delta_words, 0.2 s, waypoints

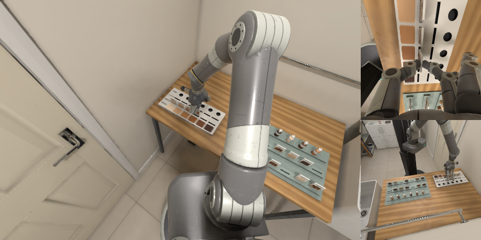R 101 790 601, 7 99 8, 56 -11 82, 0, tips 0 -11 175, 30 108 171, 0 11 178, -30 99 175. Base. Camera 894, 0 84 55, 100 0 0

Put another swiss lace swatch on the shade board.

R right 1 down 4 tipaway 0t500513494i500500499m500479490r500500500 B500500500
